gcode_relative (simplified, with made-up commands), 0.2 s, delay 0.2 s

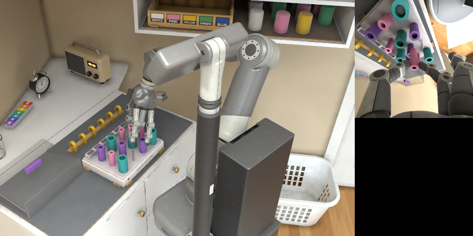R 480 0 1001, 9 40 -91, -95 31 5, 19, tips 0 -22 176, 30 94 177, 0 20 177, -30 95 177. Base. Camera -505 680 1986, 57 -53 -62, -68 -74 1

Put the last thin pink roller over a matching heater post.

G91 G1 X-4.8 Y3.8 Z-6.3 A0.0 B0.0 C0.0 S4.2
